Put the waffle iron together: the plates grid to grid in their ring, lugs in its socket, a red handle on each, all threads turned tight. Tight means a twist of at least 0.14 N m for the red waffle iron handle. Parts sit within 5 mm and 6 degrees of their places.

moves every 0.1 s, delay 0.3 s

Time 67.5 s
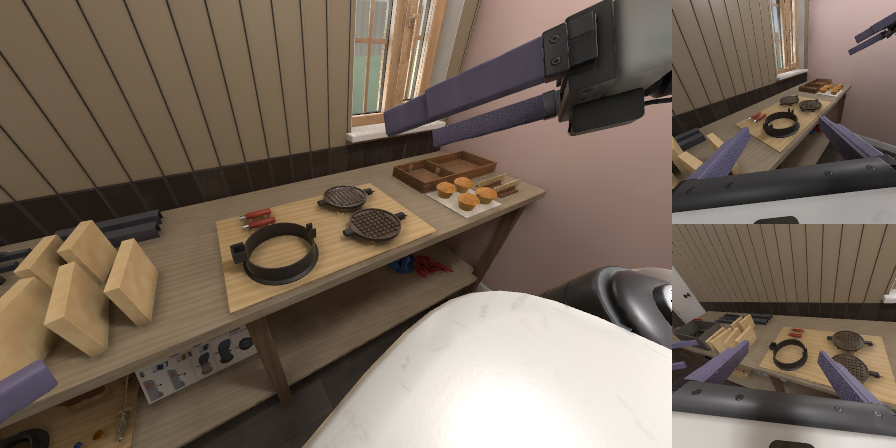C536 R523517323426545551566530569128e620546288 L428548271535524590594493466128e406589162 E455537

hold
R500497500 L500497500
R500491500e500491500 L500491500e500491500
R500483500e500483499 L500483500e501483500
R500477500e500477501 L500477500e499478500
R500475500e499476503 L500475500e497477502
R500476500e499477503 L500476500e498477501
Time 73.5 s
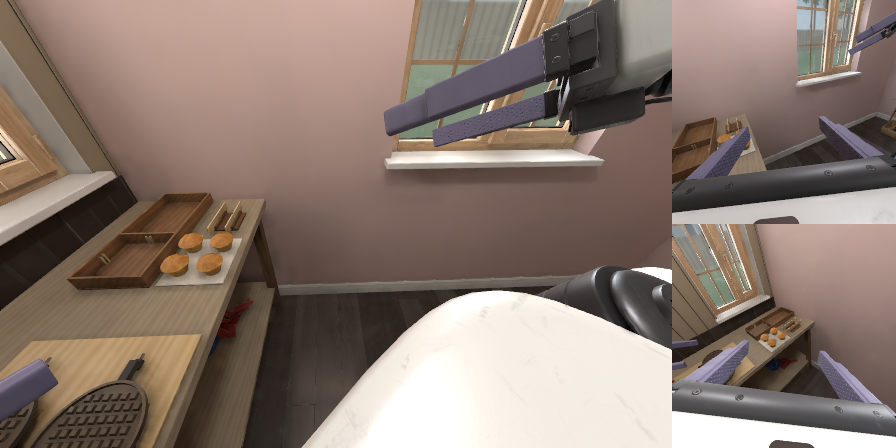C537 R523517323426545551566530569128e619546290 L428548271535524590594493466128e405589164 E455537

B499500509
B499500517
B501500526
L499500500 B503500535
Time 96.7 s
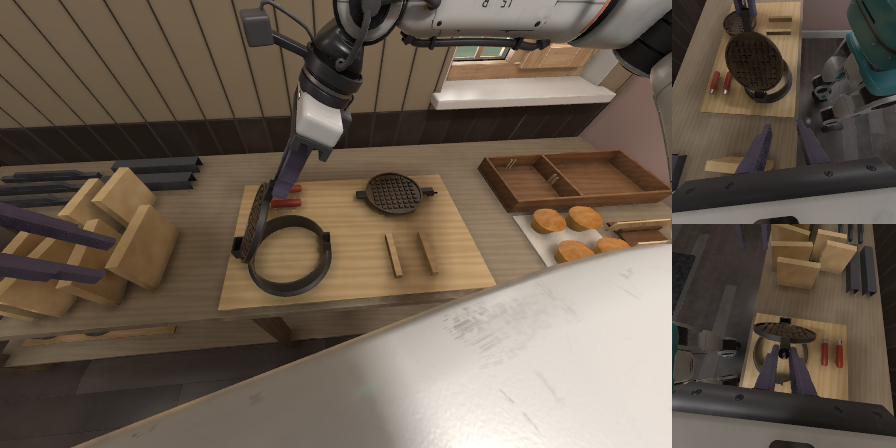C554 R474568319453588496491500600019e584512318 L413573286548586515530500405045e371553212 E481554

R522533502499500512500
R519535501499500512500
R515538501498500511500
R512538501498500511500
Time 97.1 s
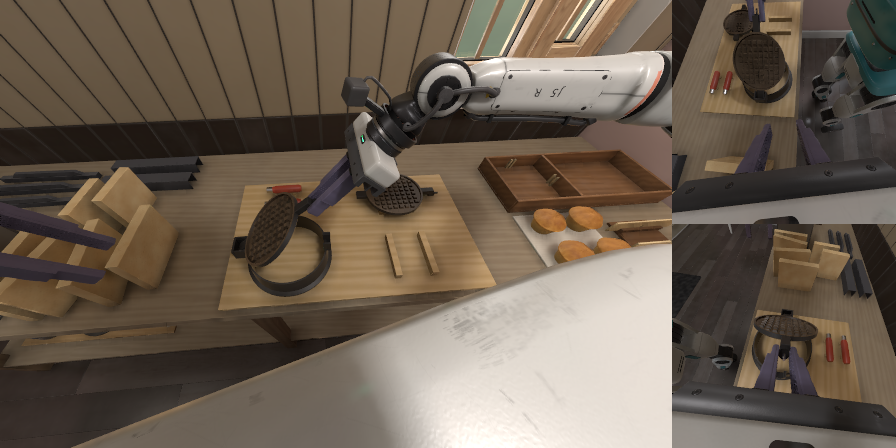C554 R488582320435576494490500600019e605527309 L413573286548586515530500405045e371553211 E481554

R508535501499499511500
R506532501500500509500
R504526501500500506500
R502520500501500504500
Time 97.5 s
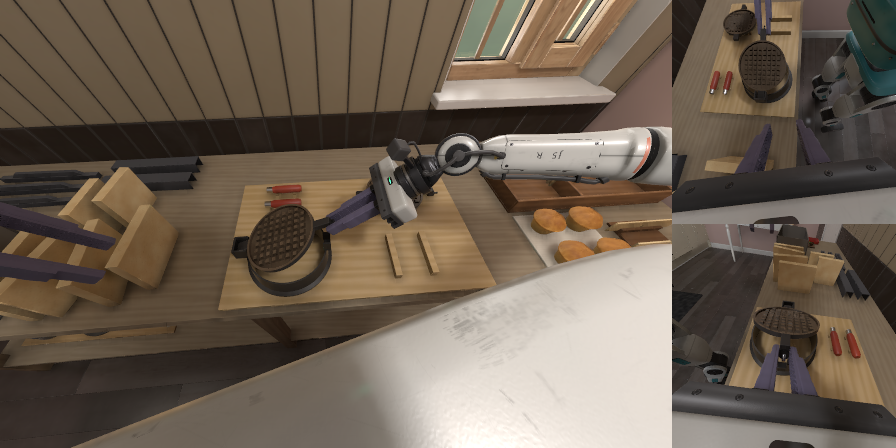C554 R495599320422562492491501600019e616538299 L413573286548586515530500405045e371553212 E481554

R501516500501500503500
R501514500
R501514499500500501500e497505502
R500512500500500501500
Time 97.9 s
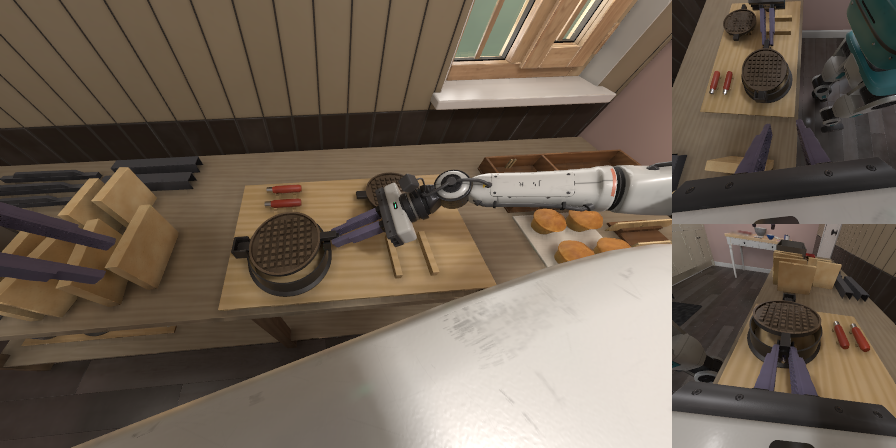C554 R497612321415552491490501600019e616546297 L413573286548586515530500405045e371553211 E481554

R500507500
hold
hold
R501501499500500500521
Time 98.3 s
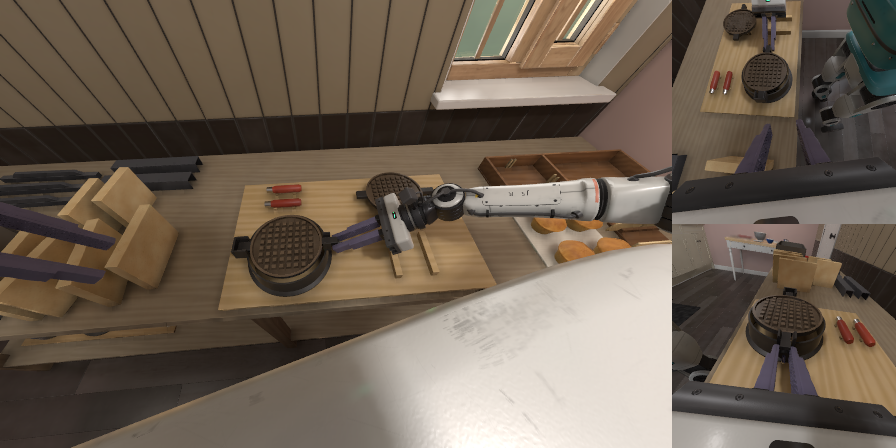C554 R497617321414550492490500600019e615549297 L413573286548586515530500405045e371553212 E481554

hold
hold
hold
R500500500
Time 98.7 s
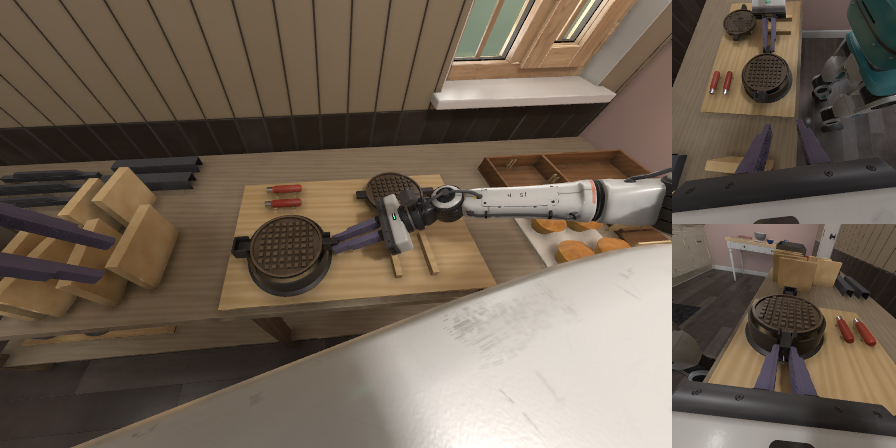C554 R497618321414549491490500600019e615550297 L413573286548586515530500405045e371553212 E481554

hold
hold
R500500500
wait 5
R500501501
hold
R500500500
hold
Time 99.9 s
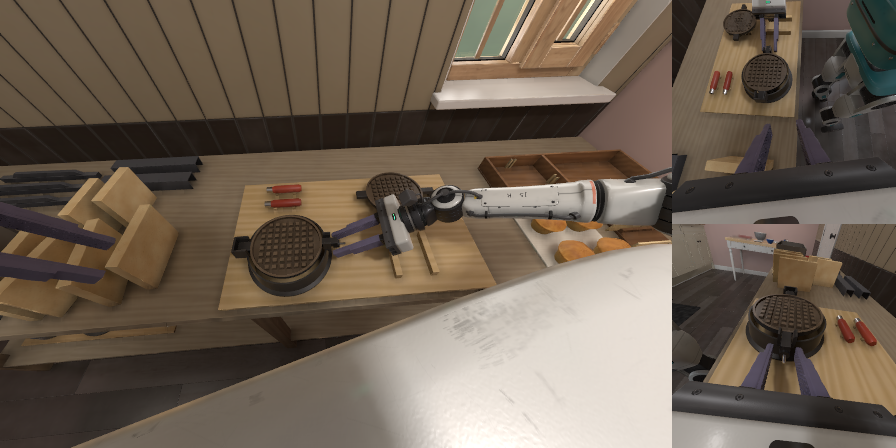C554 R497618321414550491490500600040e615550297 L413573286548586515530500405045e371553212 E481554

R500498500
R501491500
R502483501
R501473504500500499500
R497467509501500498500
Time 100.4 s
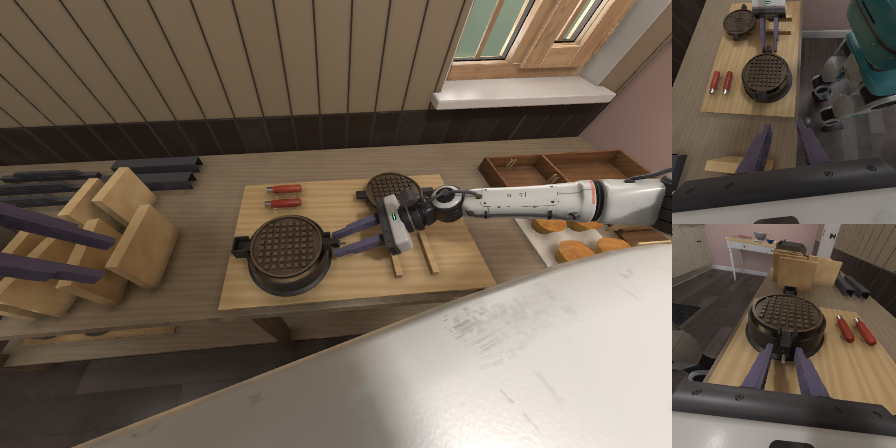C554 R497618321414550491490500600040e615550297 L413573286548586515530500405045e371553212 E481554

R485476521501500496500
R473490532500500494500
R466498537500499493500
R465501538501500493500
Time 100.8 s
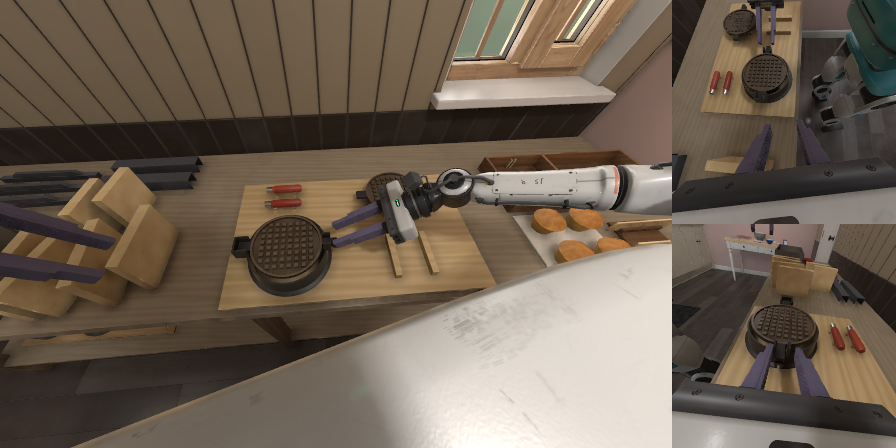C554 R497607323414551492490500600040e617544297 L413573286548586515530500405045e371553212 E481554

R466501538501501493500e455493532
R467501538501500493500e452492529
R467502538501500493500
R467504537501501493500
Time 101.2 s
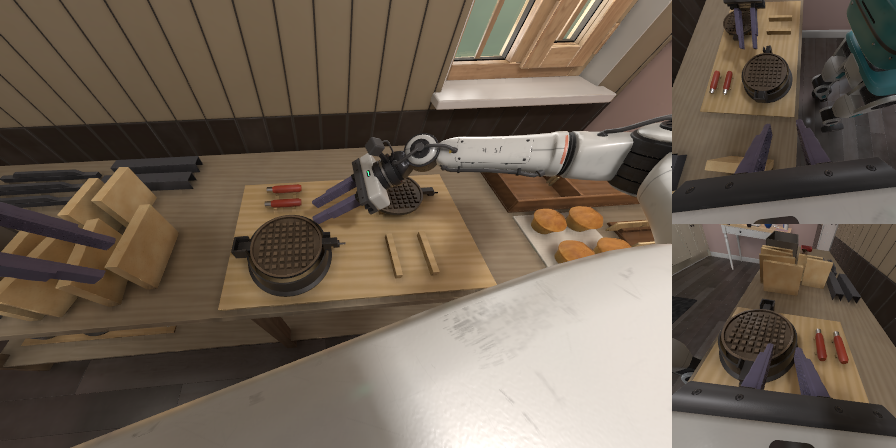C554 R485605336419558491489500599040e602543311 L413573286548586515530500405045e371553212 E481554

R471510532501501494500
R478516525501501496500
R489520514501501498500
R497519505
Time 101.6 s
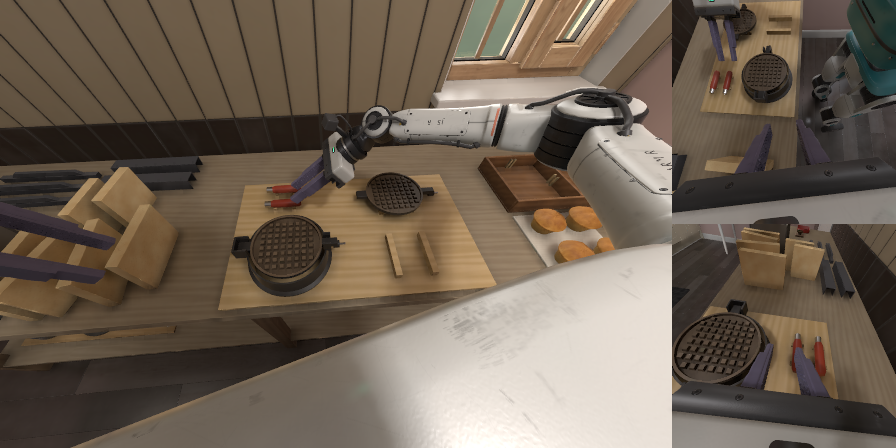C554 R468606354427568492489501599040e579541321 L413573286548587515530500405045e371553212 E481554

R501512501501500500500
hold
hold
R500500500
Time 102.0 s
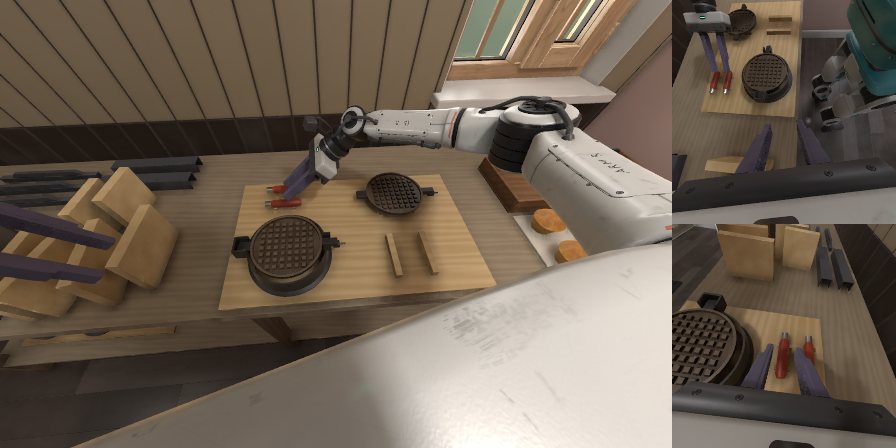C554 R462613361430571492490501599040e568545323 L413573286548586515530500405045e371553212 E481554

hold
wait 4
R496506500
R493512500
R491515499
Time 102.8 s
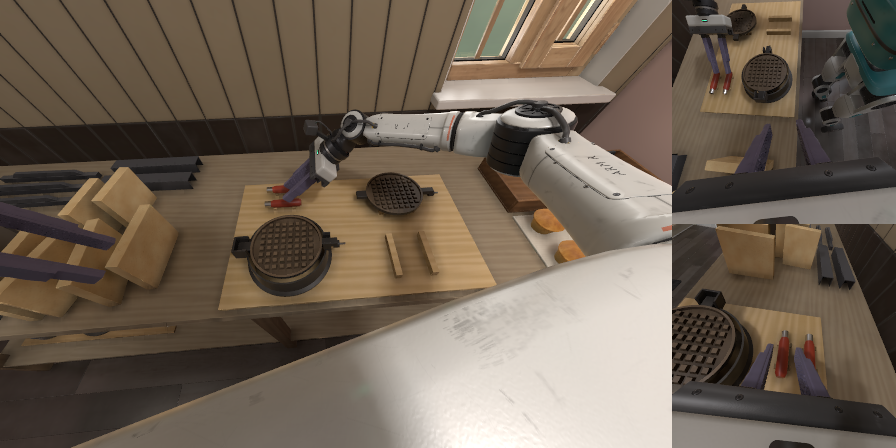C554 R462615361430571493490500599040e568546323 L413573286548586515530500405045e371553212 E481554

R492516499
R494514500
R496512500
R497510500
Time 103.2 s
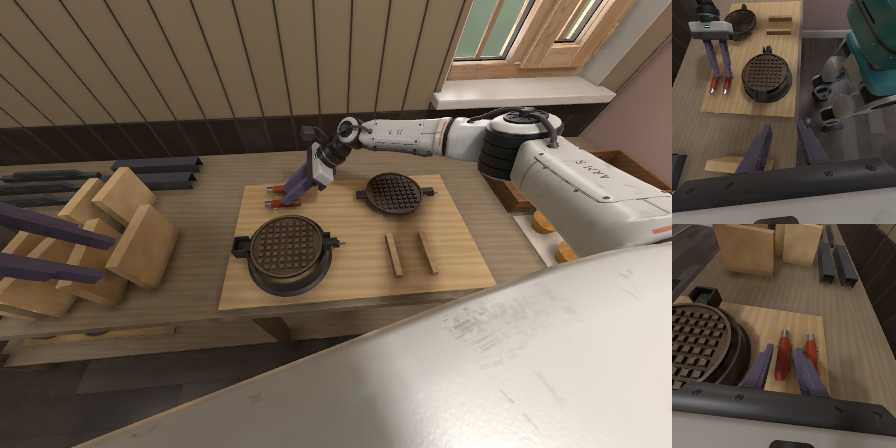C554 R459619361430571493490500599040e564549323 L413573286548586515530500405045e371553212 E481554

R497509499
R498506500
hold
hold
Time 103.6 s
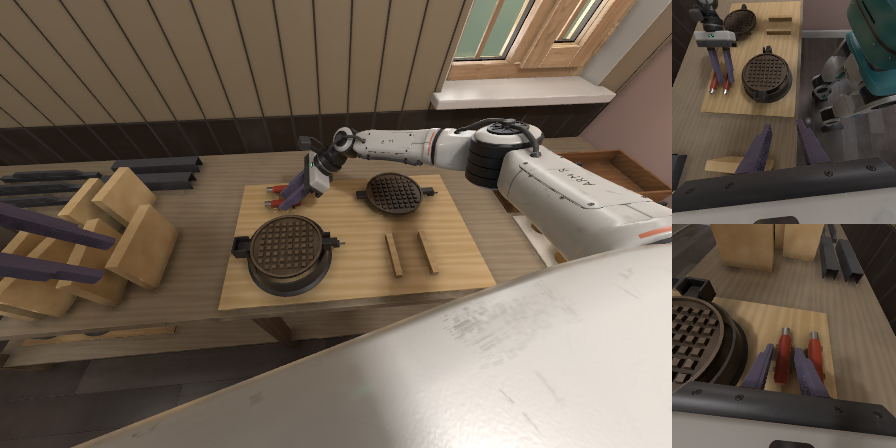C554 R457624361430571493490500599040e561552322 L413573286548586515530500405045e371553212 E481554

R500500500500500500460
hold
hold
hold
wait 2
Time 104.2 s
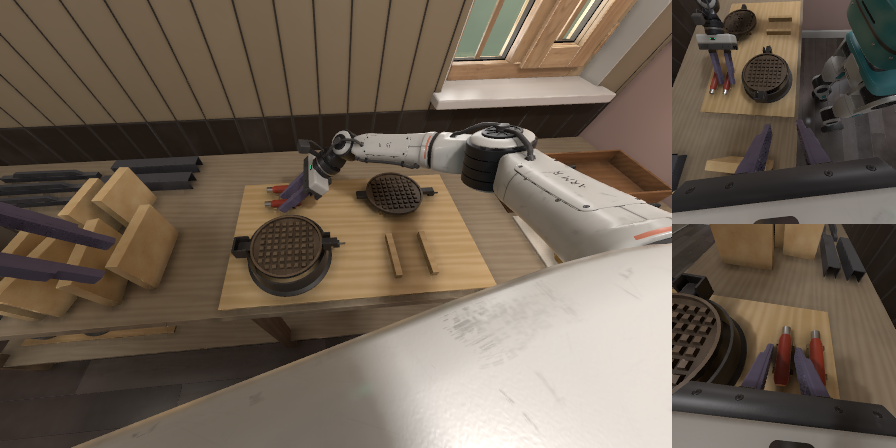C554 R457626361430571493490500599040e560553322 L413573286548586515530500405045e371553212 E481554

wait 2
R501491500 L506500502e499496501
R501482500 L512501505500501501500e499493506
R504473501 L519502508500502502500
R509468499 L526503511500502502500
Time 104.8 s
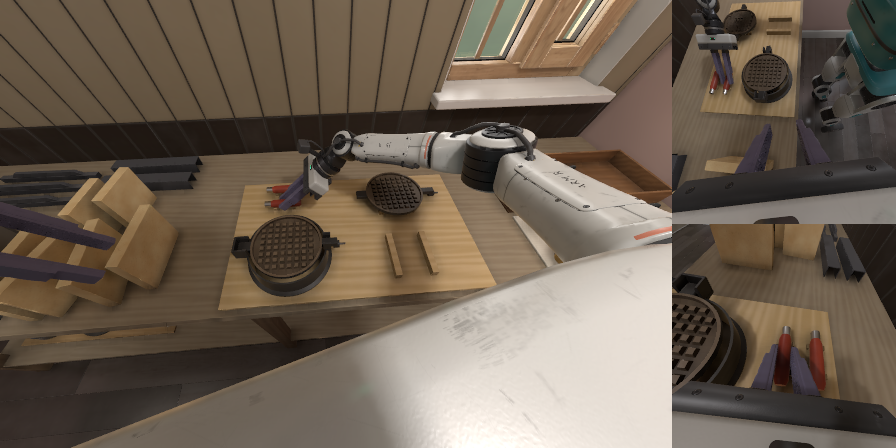C554 R457626361430571493490500599024e560553322 L413573286548586515530500405045e371553212 E481554

R520466496501500500500 L532504514499502503500
R530469490502500500500 L536504516499503503500
R539480483503500501500e547479491 L539504516500503503500e510497535
R543492478505499501500e550485486 L538504516500503503500e510494532
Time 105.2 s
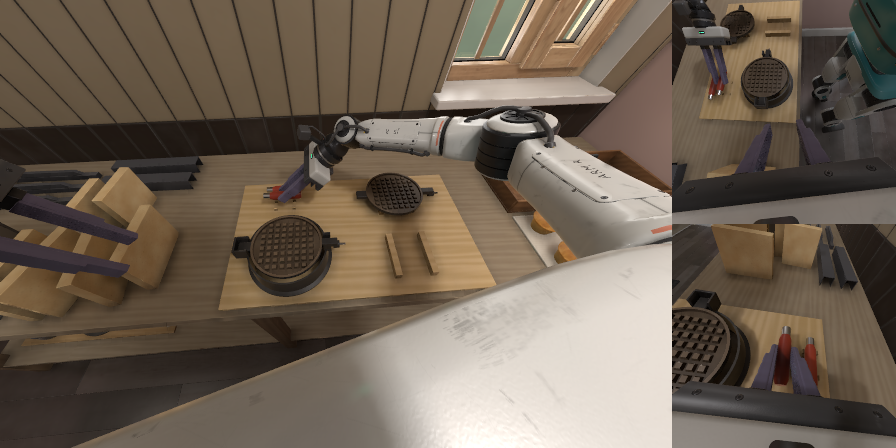C554 R459615361430571493490500600024e565547323 L421574290546588514528500404045e372553218 E481554

R544498475505499501500 L537505516500503503500
R544500474505499500500 L538507516500503503500
R544502474505500500500 L538508516500503503500
R544502474505500500500 L538508516500503503500
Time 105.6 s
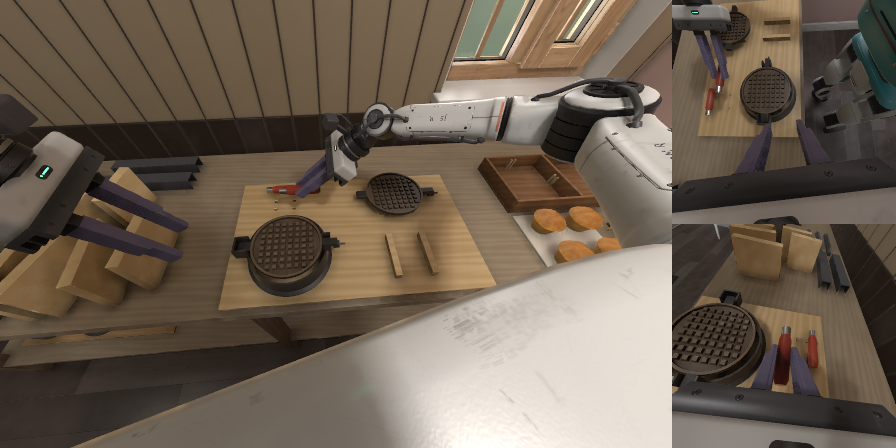C554 R473606356429571497491495599024e586538320 L436576296543590511524500403045e376553234 E481554

R544503475505499500500 L537509517500502503500
R544504475505499500500 L537511516500502503500
R543505475505500501500 L537512516500503503500
R541505476505500501500 L536513516500503503500
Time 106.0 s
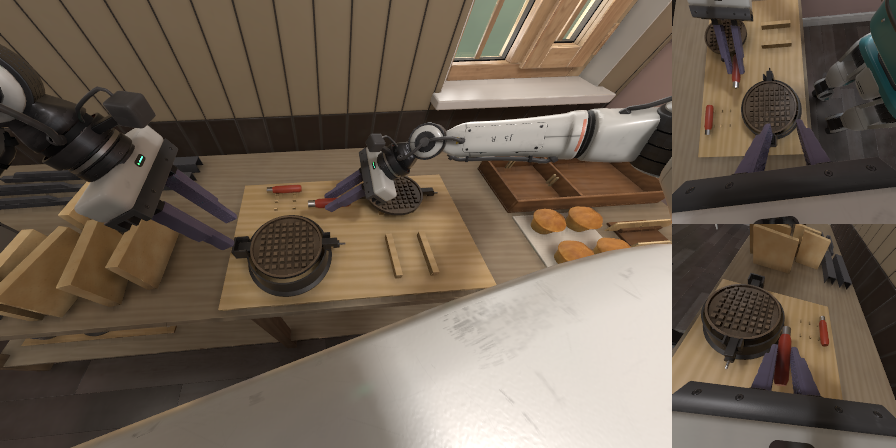C554 R495607343429570504491485598024e607535308 L454580304538592508519500402045e385554250 E481554

R531508478503499500500 L536513516500503503500
R519511481502499500500 L535512515500502503500
R508513484 L531511514500502502500
R500515486 L526510512500502502500
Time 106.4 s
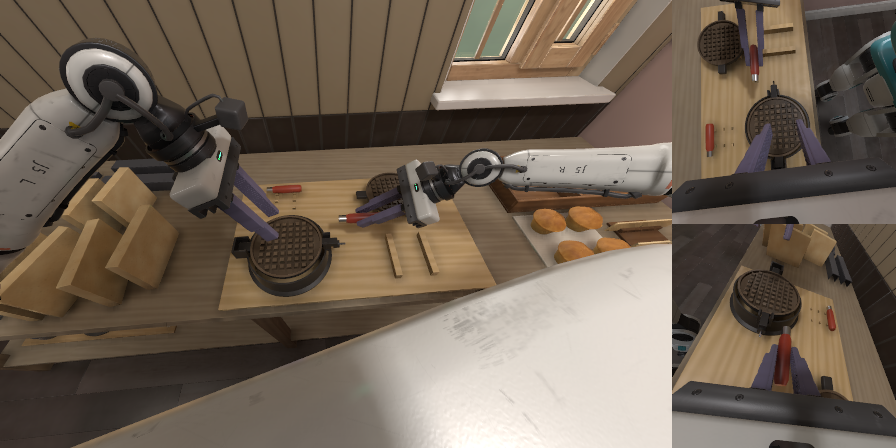C554 R515608333428568510491476597024e623535290 L471585312534594505515500401045e398554263 E481554

R496514489 L519507509
R495513490 L514505506501501501500
R497507494 L507503503
R499502498
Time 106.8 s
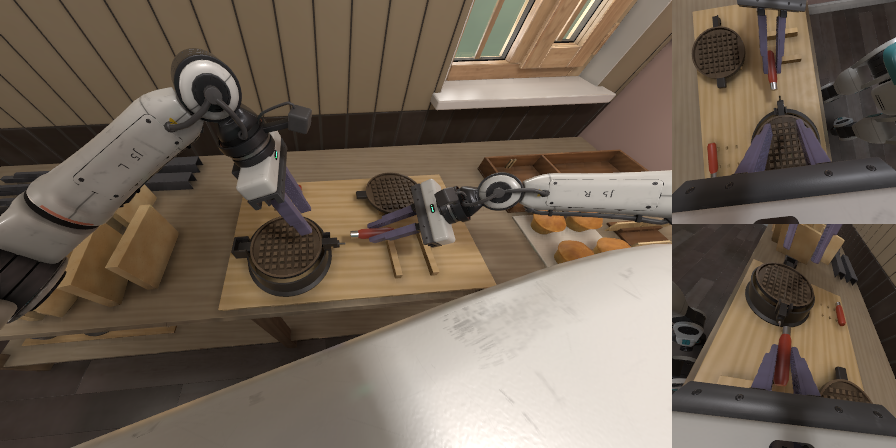C554 R520613326428568511491474596024e627536284 L483590318530595503512500401045e410553272 E481554

hold
hold
hold
hold
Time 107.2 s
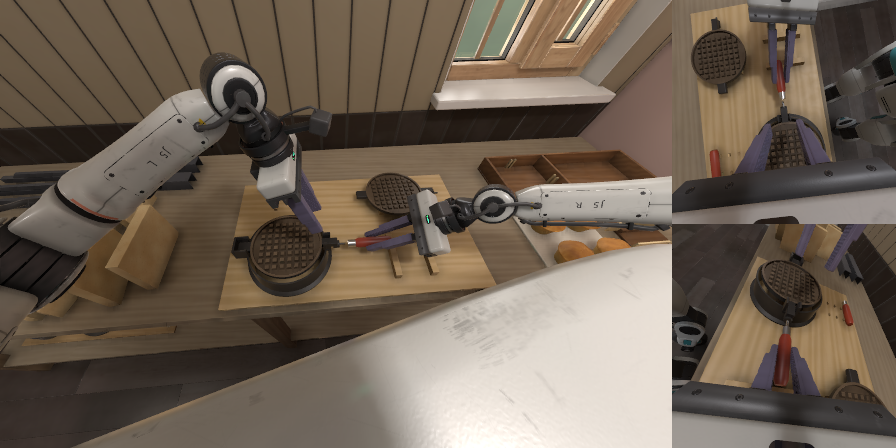C554 R518618323428568511490475596024e626536285 L488592320529596503510500401045e414553274 E481554

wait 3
R500500500501500500500
R499501500
R498501500500501500500
R497501500
R497500500
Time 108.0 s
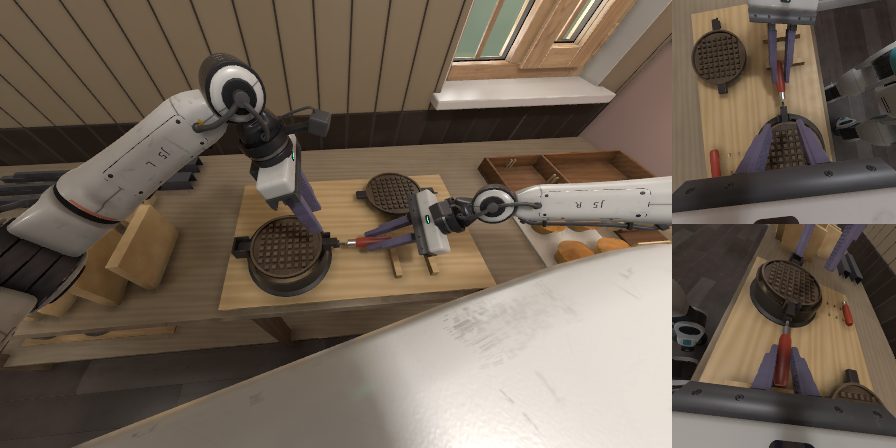C554 R518618323428568511490474596024e626536285 L488592320529596503510501401045e414553274 E481554

R497500500
R496500500
R496500500
R496500500
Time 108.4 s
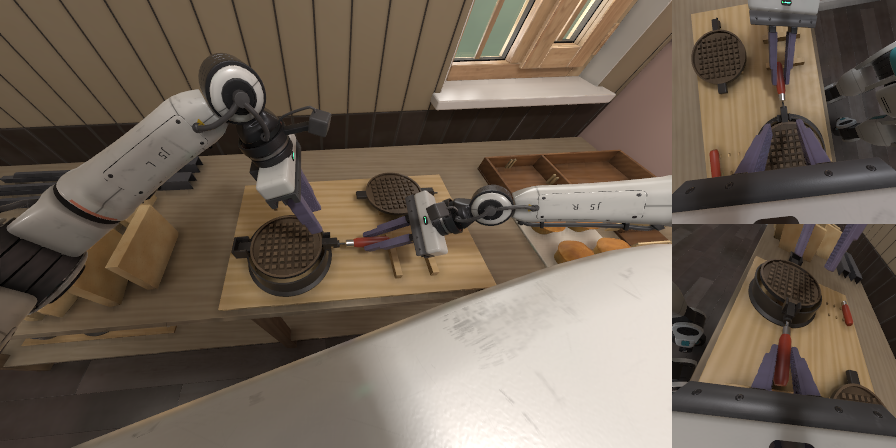C554 R517618323428568512491474596024e626537286 L488592320529596503510500401045e414553274 E481554

R496500500
R496500499
R496499499
R496499500
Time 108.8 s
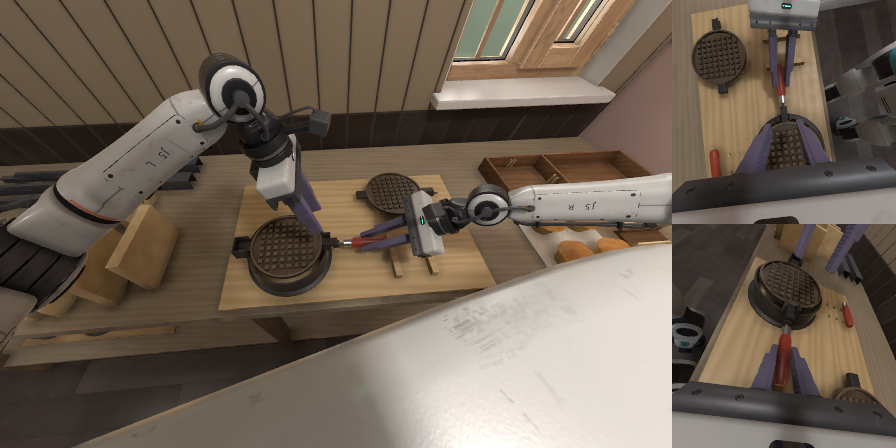C554 R515618323428568512491474596024e625537287 L488592320529596503510501401045e414553274 E481554

R498500500
R498500500
hold
hold
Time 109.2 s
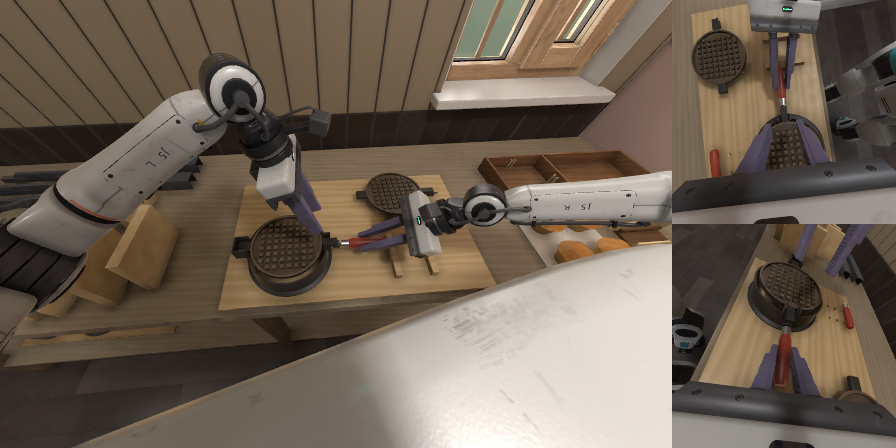C554 R514618323428568512491474596024e624537288 L488592320529596503510501401045e414553274 E481554

hold
R499500500496500500500 L500500500
R499500500491500499500
R499499500488500498500
R499497500487500498500e492497512
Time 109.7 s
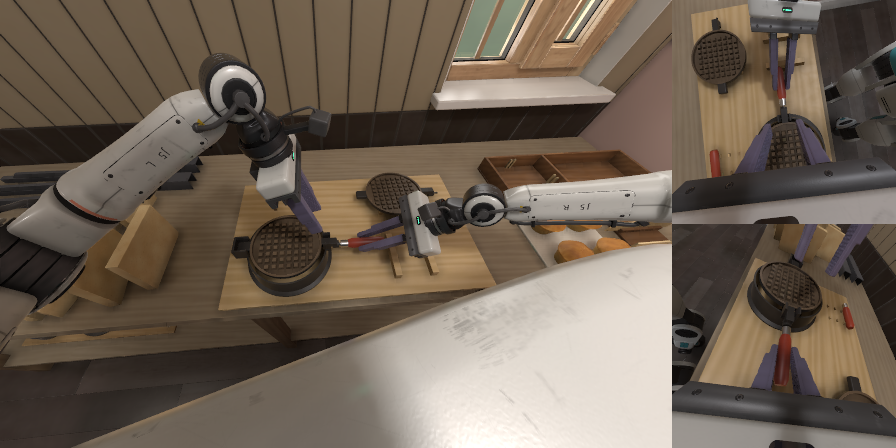C554 R514618323428568511491475596024e624537289 L488592320529596503510501401045e414553274 E481554

R499493500486500496500 L500500500
R499488500484501495500 L501500500
R498486499483501494500 L501501500499500500500
R498484500482501493500 L501502500
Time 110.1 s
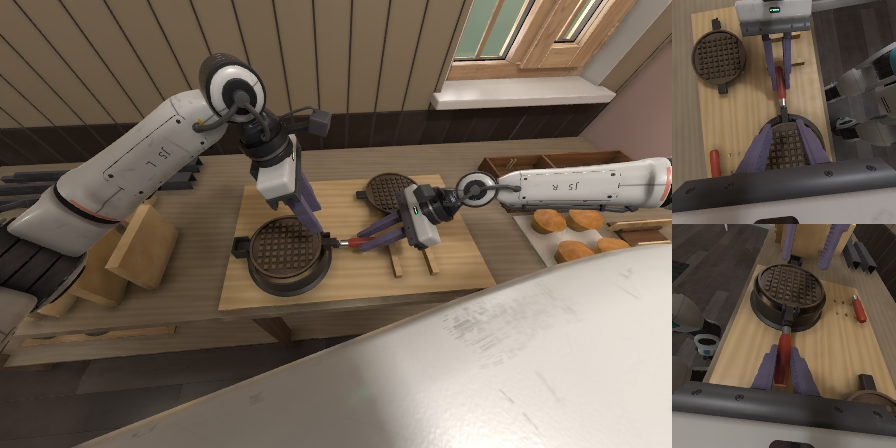C554 R514617322430571498491494599024e622537292 L488592320529596503510500401045e414553273 E481554

R498482500481502493500 L501504500
R497481499481503492500 L502506500
R497481499481504492500 L503508500
R496482500480504493500 L503510500
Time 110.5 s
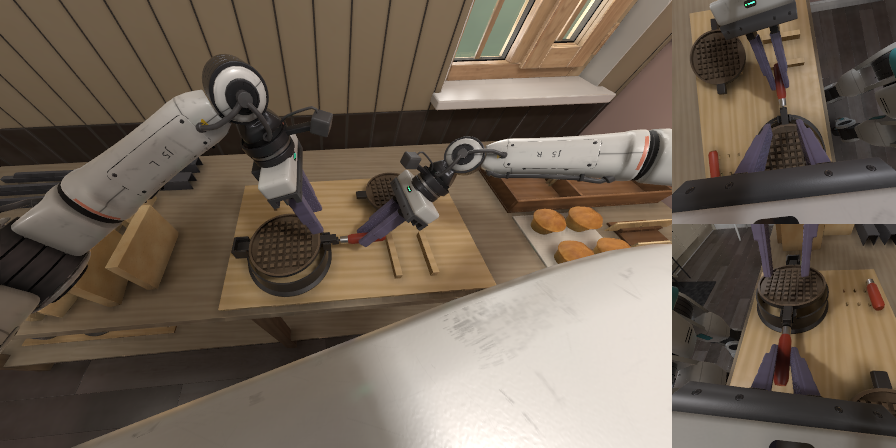C554 R513612322438575479493521597024e617535298 L489592320529596503510500401045e414553274 E481554

R496484500480504493500 L502511500
R496485500481505494500e481496516 L503512500
R496488499482505495500 L504512500
R496491500482506496500 L504512500
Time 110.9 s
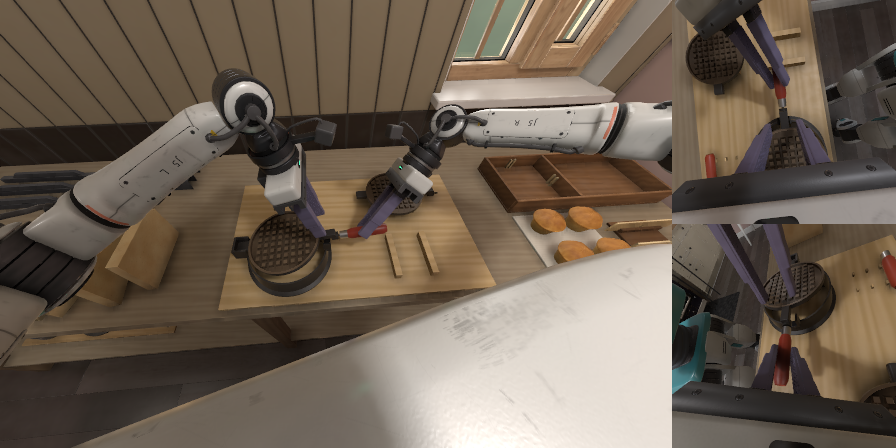C554 R513605322446573459501549587024e609534306 L490596320529596502510499401045e415555274 E481554

R496494500482506497500 L503512500
R497496500483505498500 L503511500e502509498
R497498500485505499500 L502509500
R497498500486505499500 L502507500
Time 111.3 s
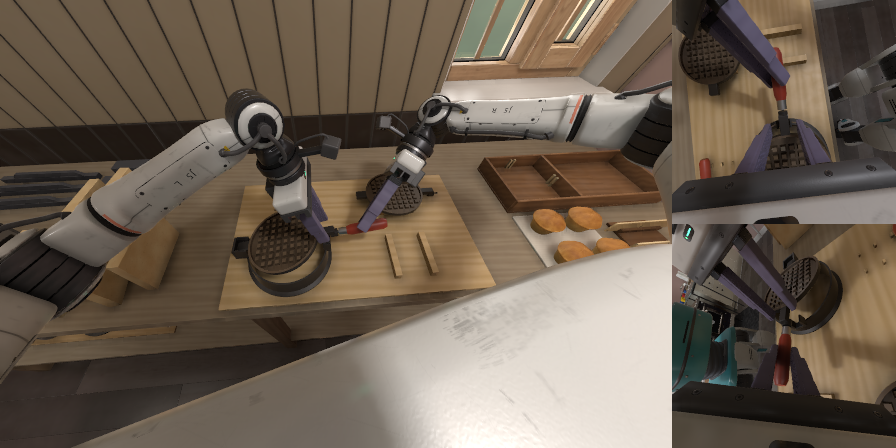C554 R512601322448564443511571570024e601534312 L492602320529596502510499401045e416557273 E481554

R497498500488505499500 L502505500
R497499500490504499500 L501504500500500499460
R497499500494503500500 L500502500500500499460
L499500500500500500460
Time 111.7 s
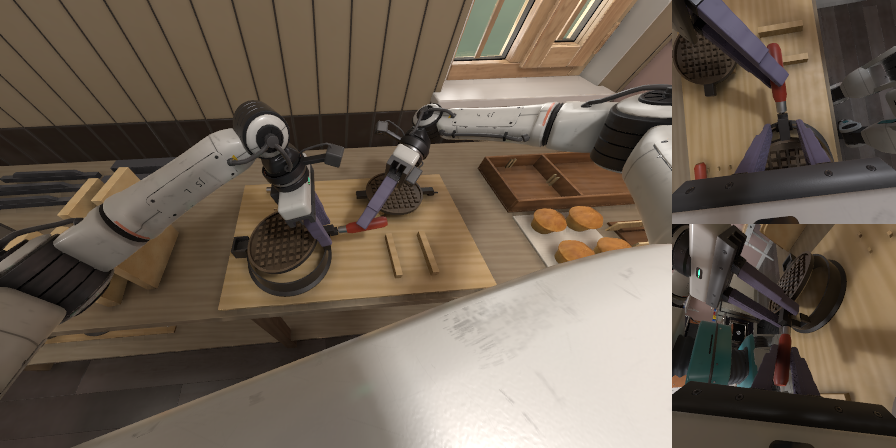C554 R512600322446551433516584551024e596537315 L493605320529596503510500401045e417559273 E481554

L499500500500500500460
L500500500500500500478
hold
hold
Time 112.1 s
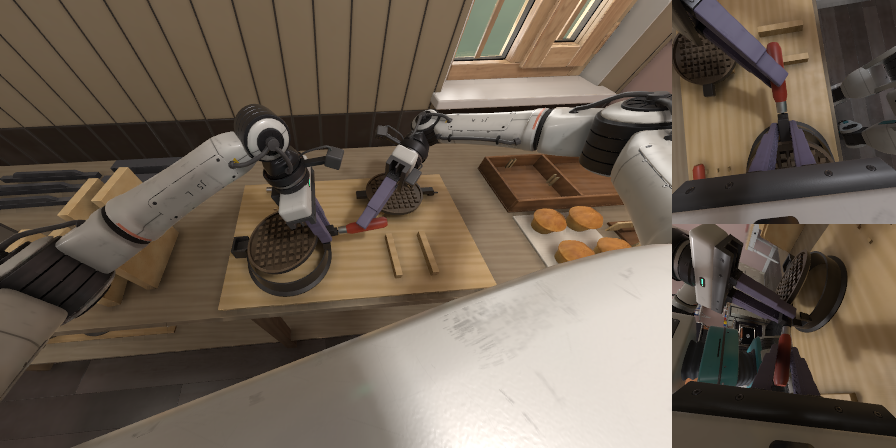C554 R512600321445546430518588545024e594540315 L493606320529596502510499401022e417560272 E481554

hold
hold
hold
R500500500500500500500
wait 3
R500500500500500500500
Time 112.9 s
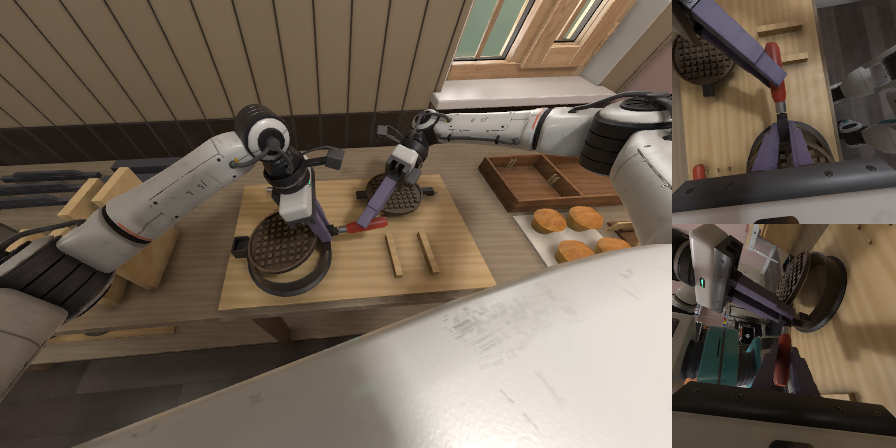C554 R512600322445547430517588545024e594540316 L493606320529596502510499400018e417560273 E481554

hold
hold
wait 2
R500500500500500500500
hold
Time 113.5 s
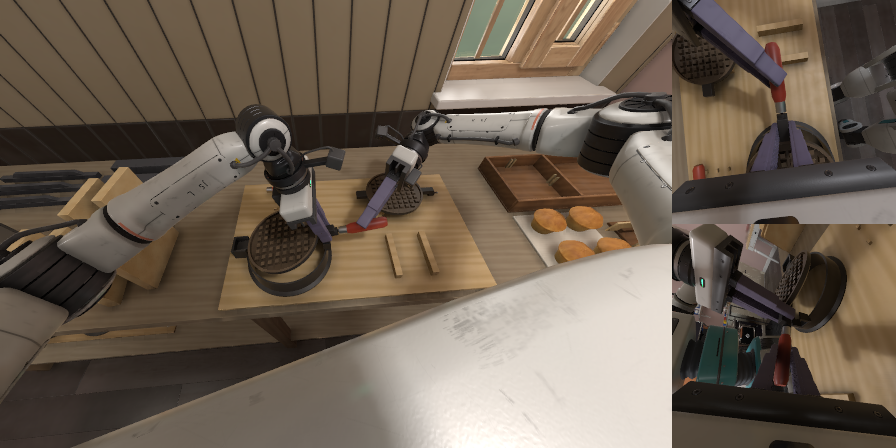C554 R512600322445546430517588545024e594540316 L493606320529596502510500400018e417560273 E481554

hold
hold
R500500500500500500516
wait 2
R500499499
hold
R500500500
R499500500503501500500
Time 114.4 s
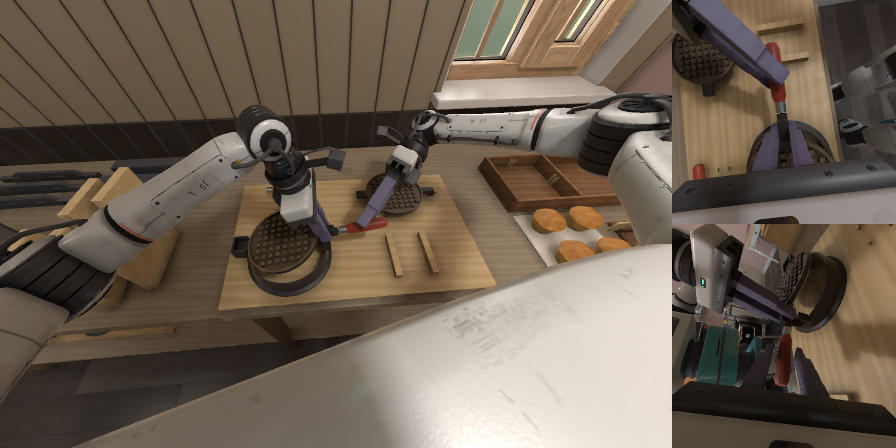C554 R512600322445546430517588545040e594540316 L493606321528596503510500400018e418560273 E481554

R498499499510502501500
R499498500520503505500
R500498501531504512500
R500499501537506518500
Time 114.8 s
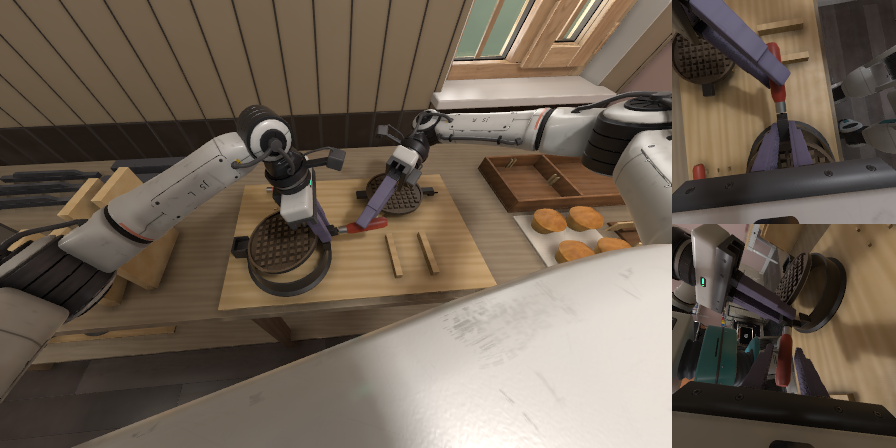C554 R512600322445549433517586548040e595539315 L493606320528596503510500401018e418560273 E481554

R500498501537507524500
R500498501534506527500
R501498501530503525500
R501499500526500523500
